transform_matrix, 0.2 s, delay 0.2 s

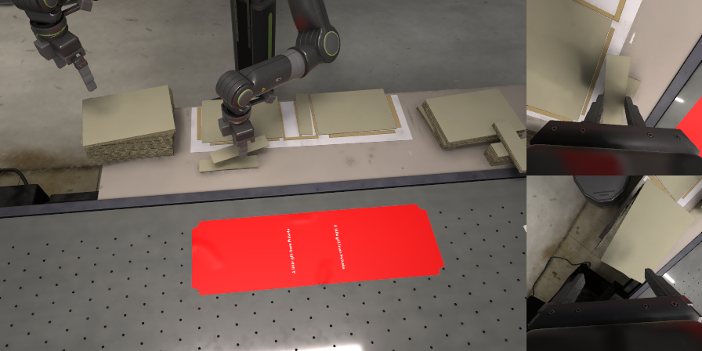R 590 57 230, 0 0 -100, 0 100 0, 110. L 404 401 47, 0 0 -100, 46 89 0, 37. Camera 866 872 919, -42 -35 -84, -64 77 0
right matrix: -1.000 0.001 -0.002 0.590 0.001 1.000 -0.001 0.057 0.002 -0.001 -1.000 0.230; gripper: 0.110
left matrix: -0.886 0.464 -0.001 0.404 0.464 0.886 0.001 0.401 0.001 0.001 -1.000 0.047; gripper: 0.037

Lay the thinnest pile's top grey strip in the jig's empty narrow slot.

right matrix: -1.000 0.001 0.000 0.590 0.001 1.000 0.000 0.057 0.000 0.000 -1.000 0.230
left matrix: -1.000 -0.002 -0.005 0.330 -0.002 1.000 -0.006 0.403 0.005 -0.006 -1.000 0.048; gripper: 0.032
